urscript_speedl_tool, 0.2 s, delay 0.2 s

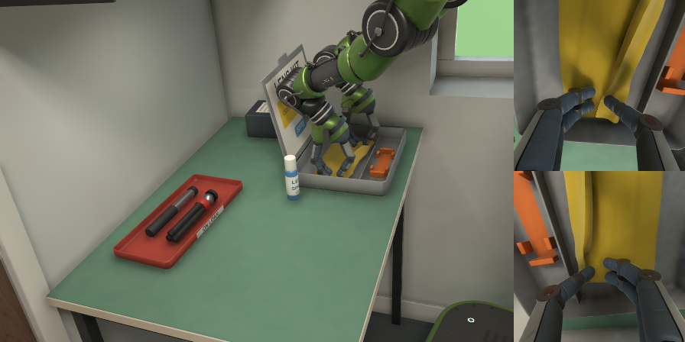R 213 643 1287, 3 100 -2, -89 4 46, 12, tips 0 -15 146, 12 14 146, -12 15 146. L 120 645 1129, 4 100 -1, 94 -4 -33, 12, tips 0 15 145, 12 -14 146, -12 -14 147. Base. Camera 668, -5 48 87, 99 11 0

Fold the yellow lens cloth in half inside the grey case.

speedl(in_tool([0.000, -0.007, 0.020, 0.05, 0.00, -0.04]), a=5) # right
rq_move(230) # right
set_thumb([0.000, 0.000, 0.000]) # right
set_index([0.000, 0.000, 0.000]) # right
set_middle([0.000, 0.000, 0.000]) # right
speedl(in_tool([-0.001, 0.003, 0.025, 0.00, 0.00, 0.00]), a=5) # left
rq_move(230) # left
set_thumb([0.000, 0.000, 0.000]) # left
set_index([0.000, 0.000, 0.000]) # left
set_middle([0.000, 0.000, 0.000]) # left
set_base([0.000, 0.000, 0.00])
